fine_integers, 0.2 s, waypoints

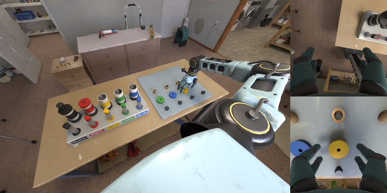R 350 -593 45, -1 -1 -100, -17 -99 1, 86, tips 19 -51 131, 19 51 131, -19 51 131, -19 -51 131. L 442 360 323, 0 0 -100, 0 -100 0, 112, tips 19 66 131, 19 -66 131, -19 -66 131, -19 66 131. Base. Head -35 52. Camera 114 -45 589, 50 -36 -79, -58 -81 0
34953,-59320,4505,31210,-2703,-69,8584,1875,-5105,13088,1857,5099,13133,-1857,5123,13119,-1857,-5129,13129,44213,36028,32344,31415,-6,-34,11170,1856,6611,13104,1857,-6613,13101,-1857,-6612,13102,-1857,6613,13101,0,0,0,-6192,9062

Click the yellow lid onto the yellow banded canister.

34959,-59324,3521,31199,-2701,-70,7619,1875,-4305,13088,1857,4449,13133,-1857,4423,13119,-1857,-4479,13129,44211,36021,32345,31408,-5,-17,11170,1856,6611,13104,1857,-6613,13101,-1857,-6612,13102,-1857,6613,13101,10,-1,-1,-6188,9061
